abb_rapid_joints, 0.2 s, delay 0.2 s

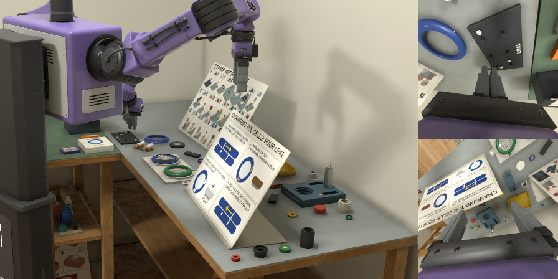R joints 165 58 24 115 90 99 -134, 432 -322 337, 0 0 -100, 68 73 0, 94. L joints 106 39 37 107 35 66 -76, 526 278 51, 41 29 -87, -58 81 0, 7. Torso joints 790. Base. Camera -912 -1469 742, 69 65 -31, 69 -72 4
T_ROB_R: MoveAbsJ [164.5,58.4,24.0,114.8,89.8,99.0,-133.9], vmax, fine, tool0;
T_ROB_R: g_MoveTo 94.0;
T_ROB_L: MoveAbsJ [105.5,39.0,37.0,107.3,35.4,66.1,-76.3], vmax, fine, tool0;
T_ROB_L: g_MoveTo 6.9;
Set_torso [790.4];
Set_base [0.0,0.0,0.0];

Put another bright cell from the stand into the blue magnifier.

T_ROB_R: MoveAbsJ [164.6,58.3,24.0,114.7,89.9,99.2,-134.1], vmax, fine, tool0;
T_ROB_L: MoveAbsJ [108.1,35.0,39.0,114.0,33.2,64.5,-81.6], vmax, fine, tool0;
T_ROB_L: g_MoveTo 6.8;
Set_torso [789.0];
